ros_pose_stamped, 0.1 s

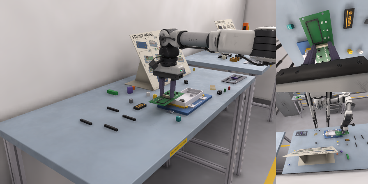R 646 272 68, 1 1 -100, 100 3 1, 35. Base. Camera 166 1105 416, 57 -75 -34, -80 -60 0
pose: {position: {x: 0.6459, y: 0.2725, z: 0.0683}, orientation: {x: 0.697, y: 0.717, z: 0.006, w: 0.001}}
gripper: {position: 0.0347}
base: {forward: 0.0000, left: 0.0000, turn_left: 0.000}

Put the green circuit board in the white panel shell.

pose: {position: {x: 0.6294, y: 0.2086, z: 0.0683}, orientation: {x: 0.706, y: 0.708, z: 0.002, w: 0.001}}
gripper: {position: 0.0247}
base: {forward: 0.0001, left: 0.0000, turn_left: 0.000}
